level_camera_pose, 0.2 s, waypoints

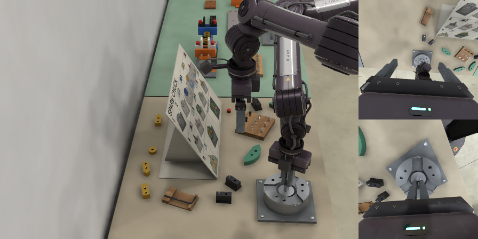R 261 1074 1081, 0 100 0, 84 0 -54, 7. L 116 794 1051, 0 100 0, 9 0 100, 110. Base. Camera 1161, -3 61 79, 100 5 0
R565769520500600500584500446007 L529698513500600500509500600110 B500500500

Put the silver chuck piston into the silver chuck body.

R565770520500600500584500446000
